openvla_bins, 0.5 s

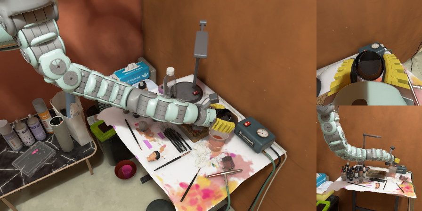R 227 44 780, 91 14 39, 20 68 -71, 54. Camera 1406, 0 -72 -69

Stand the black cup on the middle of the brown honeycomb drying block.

114 120 136 116 87 165 132
